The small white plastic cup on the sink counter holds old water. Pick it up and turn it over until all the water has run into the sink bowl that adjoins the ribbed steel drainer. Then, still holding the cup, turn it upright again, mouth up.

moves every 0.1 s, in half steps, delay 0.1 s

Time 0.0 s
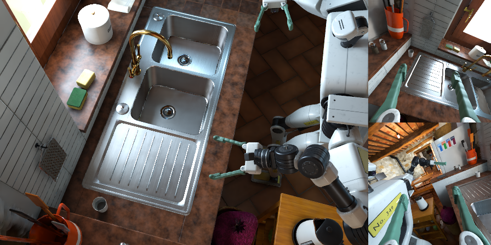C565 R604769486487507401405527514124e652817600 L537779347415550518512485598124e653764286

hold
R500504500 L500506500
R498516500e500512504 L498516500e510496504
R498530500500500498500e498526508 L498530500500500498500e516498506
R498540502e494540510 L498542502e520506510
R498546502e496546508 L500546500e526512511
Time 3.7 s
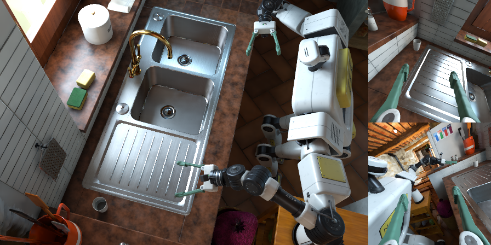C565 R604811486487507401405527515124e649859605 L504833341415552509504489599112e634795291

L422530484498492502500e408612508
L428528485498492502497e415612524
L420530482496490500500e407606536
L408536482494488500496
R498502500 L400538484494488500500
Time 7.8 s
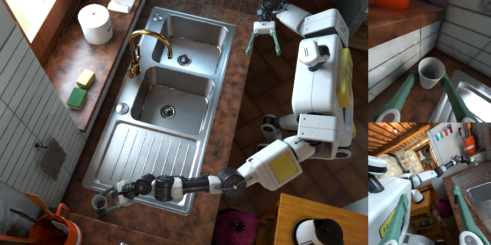C565 R604811486487507401405527514124e649859605 L422870322418553478474500596050e563835340

L517464526
L510482516
hold
hold
L500500502
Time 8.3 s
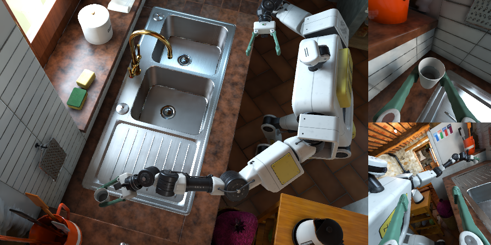C565 R604811486487507401405527514124e649859605 L426860328418553478474500596050e565835337

L504498504
L514494524500508500500
L527488547500516500500
L541482567500520500500
L550478579500520500500
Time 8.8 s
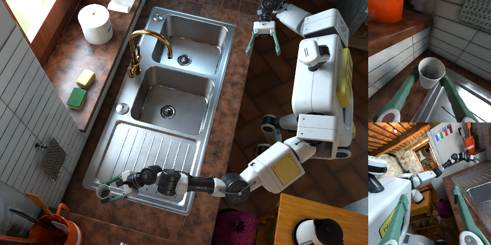C565 R604811486487507401405527514124e649859605 L427859331417553481477500597050e567836334

L556480591500520500500
L558482597500520498500
L558484599500520498500
L558484599502520500500
L560486599502520500500
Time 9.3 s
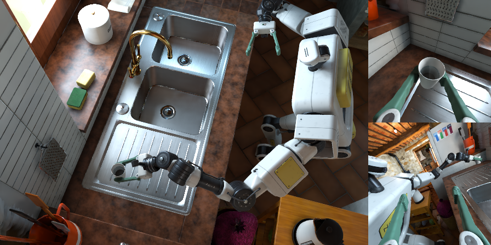C565 R604811486487507401405527514124e649859605 L443854357415553497497500600050e572840327

L560488597500520498500
L558490599500520498500
L558490601500522498500e492512516
L560490601500522498500
L560492599500520498500
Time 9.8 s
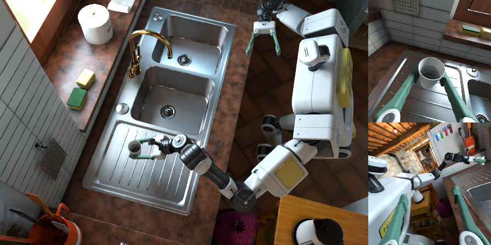C565 R604811486487507401405527514124e649859605 L457851380416553511513500599050e573843328

L560492599502520500500
L560494601502520500500e488496516
L560494601500520498500e484470508
L560492601500518498500e482450502
L562494597500516498500e480444508
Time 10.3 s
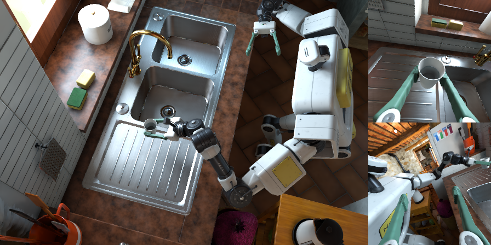C565 R604811486487507401405527514124e649859605 L475849409419552527532500595050e570842332

L562496597500514498500e476444518
L560498597504508496500e469440531
L560498597508504494500e469430543
L560496597514500488500e467430551
L562496597520496482500e469424557
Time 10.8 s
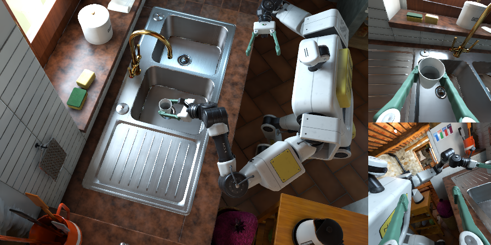C565 R604811486487507401405527514124e649859605 L492848435423553536540497591050e563826339

L558500589524492478500e475424555
L550498581528492477500e487428546
L543500567531492475500e493452532
L533498551531490475500e494478520
L523500534531490475500
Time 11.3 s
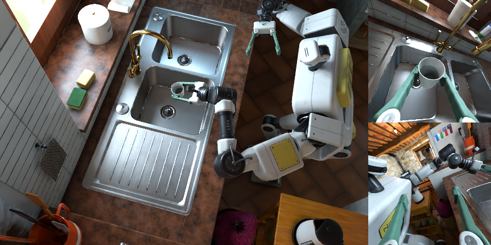C565 R604811486487507401405527514124e649859605 L506848458431557544531469590050e557809351

L514500522531492475500
L508500512530492477500
L504498504530492477500
L502500500528492477500e509538470
L500498500528490477500
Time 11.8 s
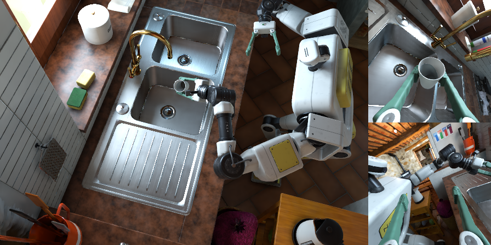C565 R604811486487507401405527514124e649859605 L510848464440559554513440579050e557813349

L500500502530490477500
L502498502530492477500
L502500500530492477500
L502498502530490477500
L500498502530490477500
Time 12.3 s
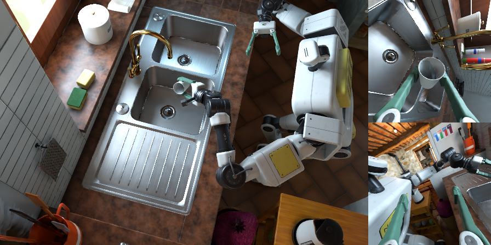C565 R604811486487507401405527514124e649859605 L510848464448555565491421560050e560822342

L500498502530492477500
L500498500530490477500
L502498500528490477500
L502498502528492477500
L500500502530492477500e518526478
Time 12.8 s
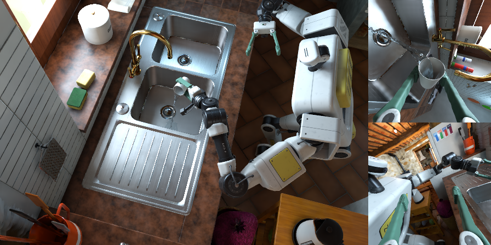C565 R604811486487507401405527514124e649859605 L510847464452547574468412535050e564830336

L500498500530490477500
L502498500530490477500
L500498502530490477500
L500498502530490477500
L500498500530492477500
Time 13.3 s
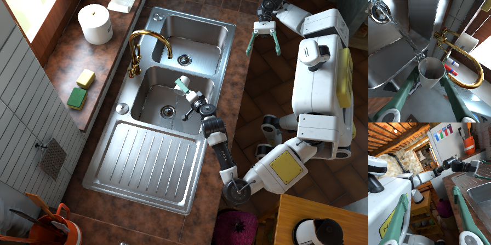C565 R604811486487507401405527514124e649859605 L510847465455535582446416507050e569838332

L500498500530492477500
L500498500528490477500
L500498502528490477500
L500498502530490477500
L500498500530490477500e518530492
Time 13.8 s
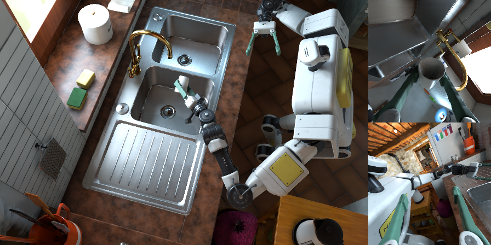C565 R604811486487507401405527514124e649859605 L510846465454523586430432480050e573846329

L498498498530490479500
L498498500530490479500
L500500502526492479500
L500498500522494482500
L500498500514496490500
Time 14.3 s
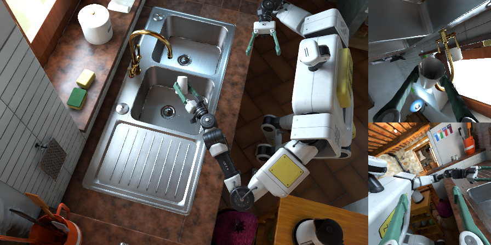C565 R604811486487507401405527514124e649859605 L510846465450510586420456458050e577854329

hold
hold
hold
L500502500490502508500
L502502500480506518500
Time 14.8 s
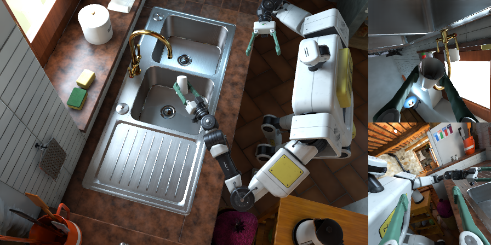C565 R604811486487507401405527514124e649859605 L510846465448507585419463454050e578857329

L500500500474508521500
L500502500470510521500
L500500500470510523500
L500502498470510523500e482460500
L500502498470510523500
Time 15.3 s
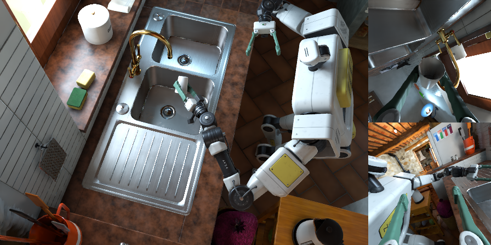C565 R604811486487507401405527514124e649859605 L510846465452518586426439472050e575850329

L500500500470510523500
L502502502472510521500
L500502500472508521500
L500502498470508523500
L500502498470510523500
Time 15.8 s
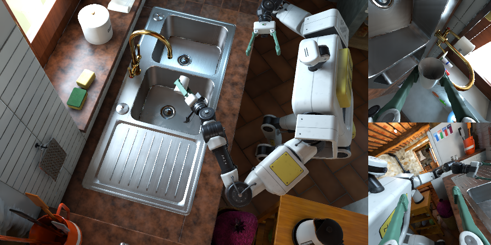C565 R604811486487507401405527514124e649859605 L510847465455529584438422494050e570841330

L500502500470510523500
L500502500472510521500
L500500500472510521500
L500500498470508523500e484464514
L500500498470508523500
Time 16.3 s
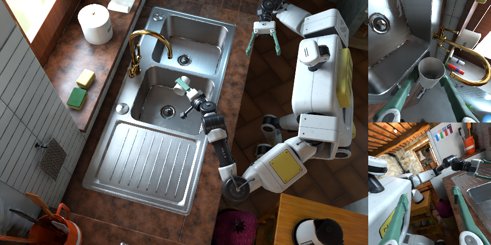C565 R604811486487507401405527514124e649859605 L510847464454542579457412522050e566833334

L500502500470510523500
L498502500472510523500
L498502498472508523500
L500502498470508521500
L500500498470510521500
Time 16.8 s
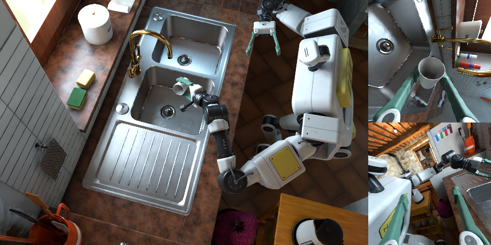C565 R604811486487507401405527514124e649859605 L510848464450552569482416551050e562825340

L500498500472510523500
L498502498472508523500
L494502492470508523500e490466522
L490500486470508523500
L485498474472508523500
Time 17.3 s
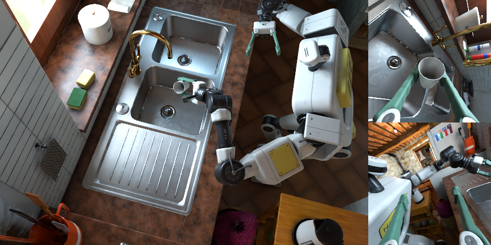C565 R604811486487507401405527514124e649859605 L509848463443558558505431573050e559817346

L475500459472508523500
L463502439470508523500
L454502425470506521500
L446500415470502521500
L442500407470498523500e521490460
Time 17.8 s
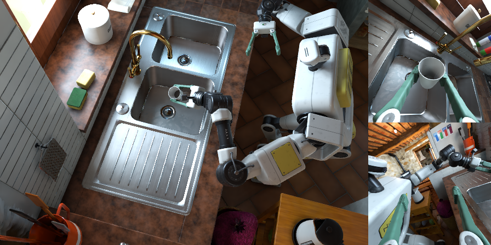C565 R604811486487507401405527514124e649859605 L501848450434559547523457587050e560813342

L440500403470496523500
L440500403470494521500
L440502403470492517500
L440504403472490515500
L440504405480486512500
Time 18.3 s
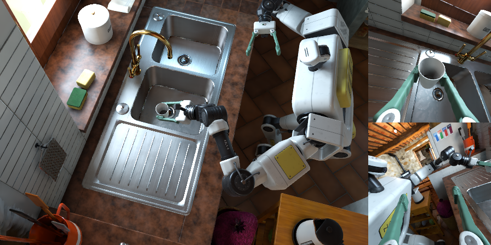C565 R604811486487507401405527514124e649859605 L485848425422556528525488596050e565813333

L440504403488484508500e519504472
L440504403494480504500e515500474
L442502403498478502500e512500478
L442504405500478500500
L442506403500478500500
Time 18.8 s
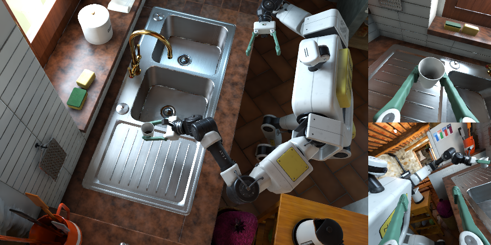C565 R604811486487507401405527515124e649859605 L469849399416553509511500599050e570814327

L442508405500478502500
L442508405500478502500
L442508405500480500500
L442510405500482500500e500496500
L444512405498482502500
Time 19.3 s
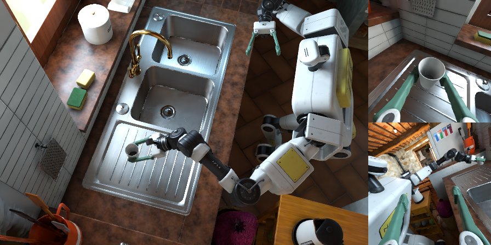C565 R604811486487507401405527515124e649859605 L453851373416554493491500600050e571815325

L444512405500484502500
L444518407500486500500
L442518407500488502500
L442524411500490502500
L444528411500492502500
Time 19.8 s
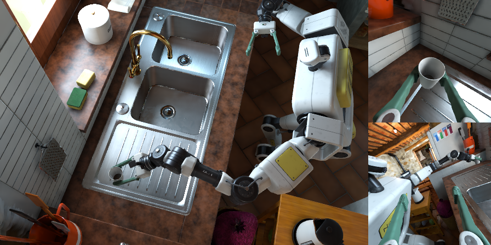C565 R604811486487507401405527515124e649859605 L438855347418554481478500597050e569816327

L446536415
L450544421500498502500
L459550437
L471550457
L482544476
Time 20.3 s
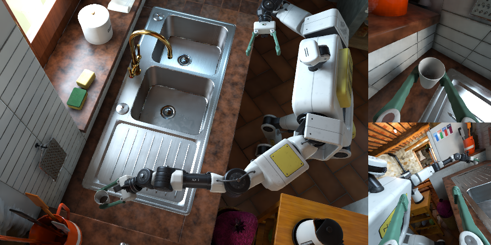C565 R604811486487507401405527515124e649859605 L425864327418554478474500596050e563820336

L490536490
L496526498
L498520500
hold
hold
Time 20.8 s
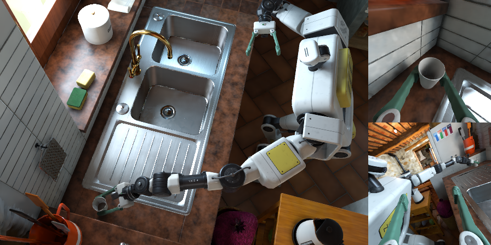C565 R604811486487507401405527514124e649859605 L422875322418553478474500596050e561825342

L500502500
hold
L500502500500500500539
hold
hold
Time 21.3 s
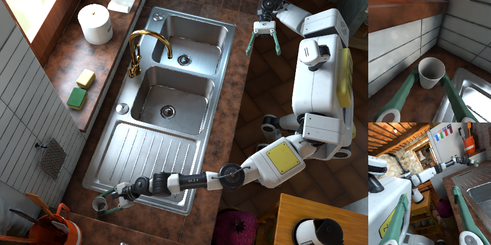C565 R604811486487507401405527514124e649859605 L422875322418553478474500596050e561825342

hold
hold
hold
L502498500
L516488504
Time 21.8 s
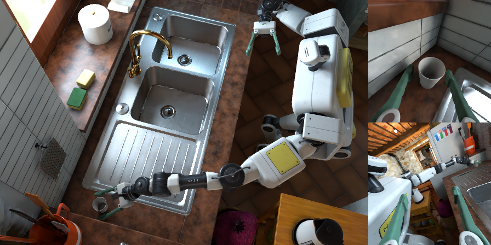C565 R604811486487507401405527514124e649859605 L422875322418553478474500596089e561825342

L534478509
L548468511
L560462515
L566456519e549472431
L572452521500500498500e547472441
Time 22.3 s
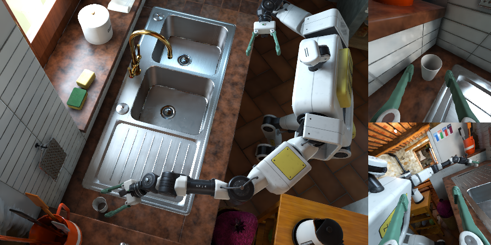C565 R604811486487507401405527514124e649859605 L431869324418553478473500596089e570823327

L574452522
L566456517
L554466513
L530480509
L510494504
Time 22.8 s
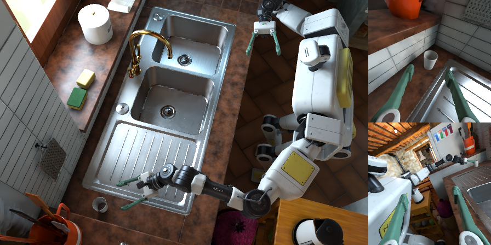C565 R604811486487507401405527514124e649859605 L449857329418553477473500596089e581818314

hold
hold
hold
hold
hold
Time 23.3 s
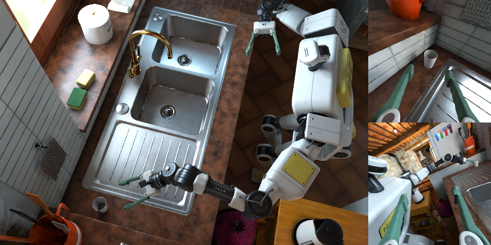C565 R604811486487507401405527514124e649859605 L450857329418553477473500596089e582817313

hold
hold
hold
hold
hold
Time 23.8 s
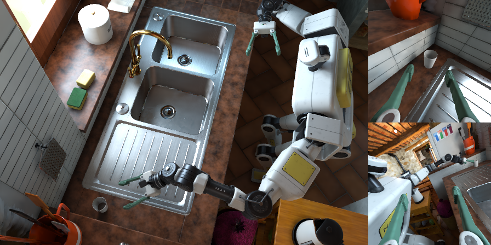C565 R604811486487507401405527514124e649859605 L450856329418553478473500596089e582817313

hold
hold
hold
hold
hold
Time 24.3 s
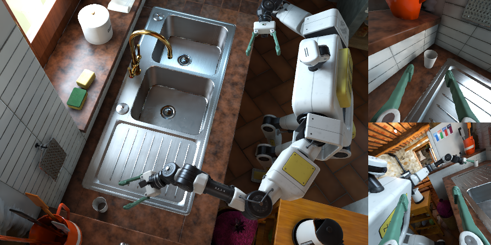C565 R604811486487507401405527514124e649859605 L450856329418553478473500596089e582817313

done
